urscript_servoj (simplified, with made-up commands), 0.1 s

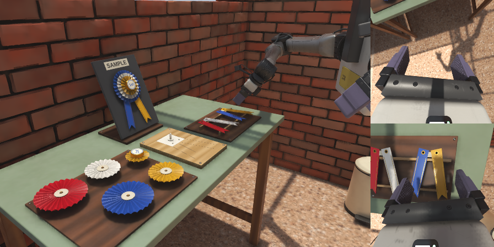R joints 83 59 -103 135 -143 81 97, 451 -256 95, 58 -12 -81, -21 -98 0, 94. L joints 79 132 -62 135 125 -66 132, 226 469 316, 50 -31 -81, -74 -65 -20, 94. Torso joints 310. Base. Camera 447 1011 488, 19 -90 -39, -98 -20 -1
right: servoj([1.4435, 1.0311, -1.8016, 2.3589, -2.5012, 1.4201, 1.6846])
right: rq_move(0)
left: servoj([1.3793, 2.2988, -1.0782, 2.3634, 2.1838, -1.1556, 2.3116])
left: rq_move(0)
set_torso([0.310])
set_base([0.000, 0.000, 0.0000])

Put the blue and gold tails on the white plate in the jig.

right: servoj([1.4361, 1.0340, -1.8036, 2.3463, -2.5093, 1.4066, 1.6782])
right: rq_move(109)
